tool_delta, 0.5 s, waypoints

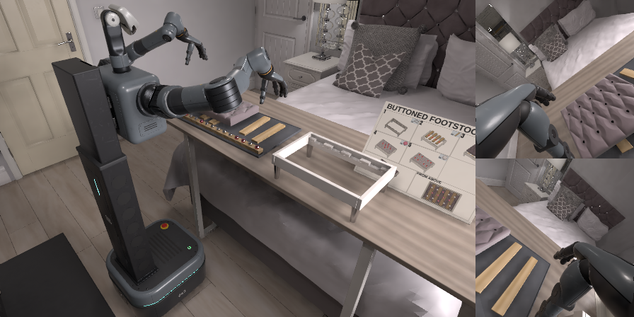R 135 537 1262, 0 100 0, 70 0 72, 96, tips 17 -13 122, 29 106 123, 6 107 125, -18 107 121. L -222 470 1599, 0 100 0, -69 0 -72, 96, tips 17 13 122, 29 -106 123, 6 -107 125, -18 -107 121. Base. Camera 767, -1 56 83, 100 2 0

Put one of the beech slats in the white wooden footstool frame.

R508511523500500508483t500512501i499487502m500487500r501487500 L500500500 B500500500
